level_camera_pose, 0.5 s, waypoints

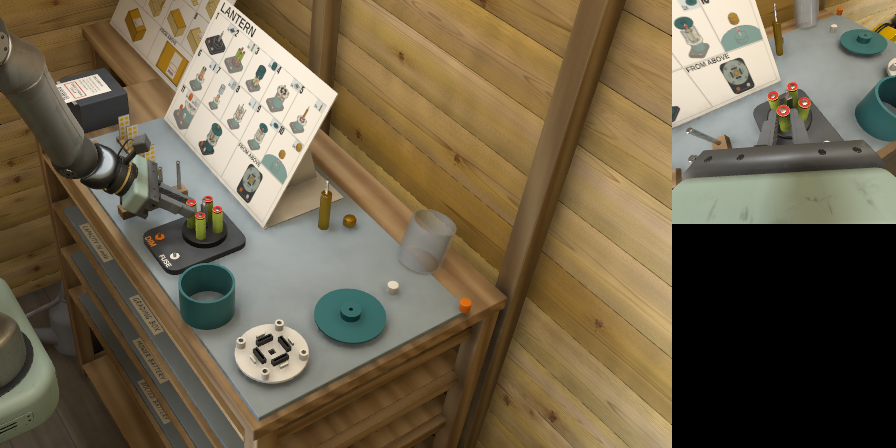R -192 1013 1171, 81 56 15, 18 0 -98, 17. Camera 1100, 5 66 75, 100 -8 0
R452753543581556515518500402017

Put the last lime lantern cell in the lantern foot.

R452755543581556515518500402010
